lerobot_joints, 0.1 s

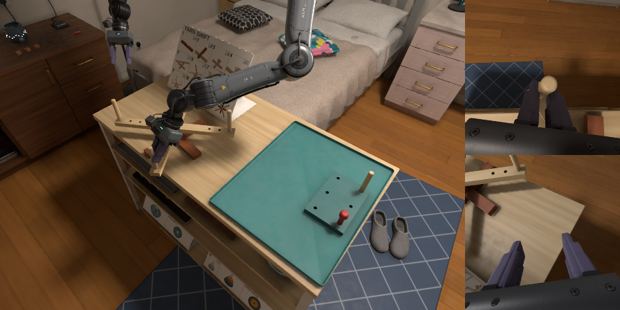R joints 38 88 -85 117 -11 -6 -116, 386 -362 185, 49 37 -79, 60 -80 0, 56. L joints 33 26 -54 78 -22 -46 -114, 628 136 128, 61 -11 -78, -19 -98 0, 15. Torso joints 589. Base. Camera 948 739 825, -52 -44 -74, -64 76 0
{"right_j1.pos": 38.1, "right_j2.pos": 88.2, "right_j3.pos": -84.9, "right_j4.pos": 116.8, "right_j5.pos": -10.8, "right_j6.pos": -6.4, "right_j7.pos": -115.5, "right_grip.pos": 60, "left_j1.pos": 33.5, "left_j2.pos": 26.4, "left_j3.pos": -53.6, "left_j4.pos": 78.1, "left_j5.pos": -22.0, "left_j6.pos": -46.0, "left_j7.pos": -113.8, "left_grip.pos": 15, "t1.pos": 589.4, "forward.pos": 0.0, "left.pos": 0.0, "turn_left.pos": 0.0}

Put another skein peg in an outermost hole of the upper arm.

{"right_j1.pos": 38.1, "right_j2.pos": 88.2, "right_j3.pos": -84.9, "right_j4.pos": 116.8, "right_j5.pos": -10.8, "right_j6.pos": -6.4, "right_j7.pos": -115.5, "right_grip.pos": 60, "left_j1.pos": 33.4, "left_j2.pos": 26.3, "left_j3.pos": -54.0, "left_j4.pos": 77.7, "left_j5.pos": -21.4, "left_j6.pos": -45.6, "left_j7.pos": -114.0, "left_grip.pos": 31, "t1.pos": 589.4, "forward.pos": 0.0, "left.pos": 0.1, "turn_left.pos": 0.0}
